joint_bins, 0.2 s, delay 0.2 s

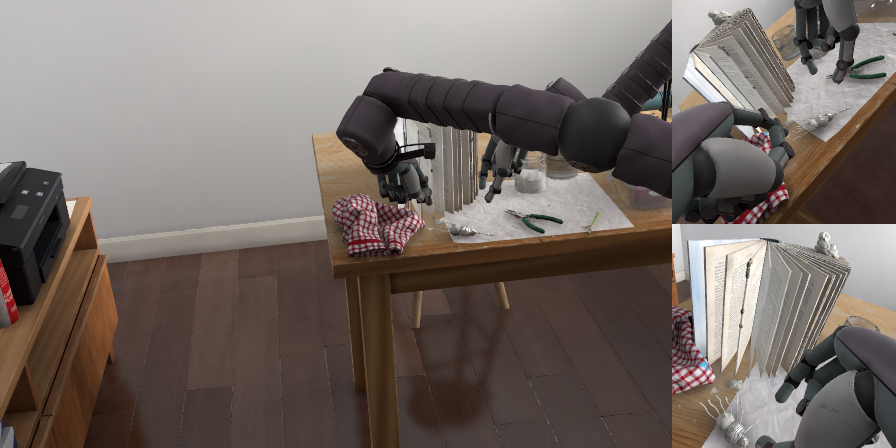R joints -33 49 -4 100 -89 46 149, 707 63 847, 31 21 -93, 71 -70 8, 19, tips 15 17 140, 15 67 140, 7 35 80, -9 32 70, -22 32 63. L joints 19 60 37 41 -13 74 -64, 745 243 849, -9 -10 -99, -42 90 -5, 0, tips 34 -89 106, 29 -117 140, 6 -31 67, -9 -29 61, -21 -30 57. Torso joints 413. Camera -118 1378 1524, 61 -66 -43, -76 -65 -8

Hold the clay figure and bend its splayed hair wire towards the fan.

done
